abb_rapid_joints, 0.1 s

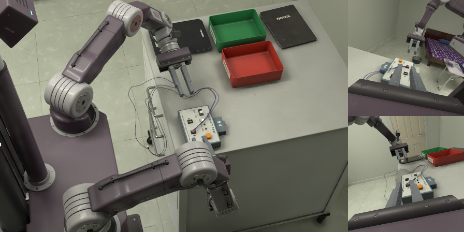R joints -2 64 103 89 76 14, 424 76 735, 1 97 -24, 100 0 0, 23. L joints 44 68 71 50 97 31, 427 266 760, 12 -94 -32, -99 -12 0, 23. Torso joints 607. Camera 142 -793 2083, 13 59 -80, 97 -23 -1
T_ROB_R: MoveAbsJ [-1.6,63.7,102.9,88.5,76.0,13.6], vmax, fine, tool0;
T_ROB_R: g_MoveTo 22.8;
T_ROB_L: MoveAbsJ [43.9,68.1,71.4,49.7,97.1,31.5], vmax, fine, tool0;
T_ROB_L: g_MoveTo 22.9;
Set_torso [607.1];

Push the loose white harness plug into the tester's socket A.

T_ROB_R: MoveAbsJ [-1.5,63.7,102.6,88.3,76.0,14.0], vmax, fine, tool0;
T_ROB_L: MoveAbsJ [44.2,64.6,74.0,49.1,95.3,32.3], vmax, fine, tool0;
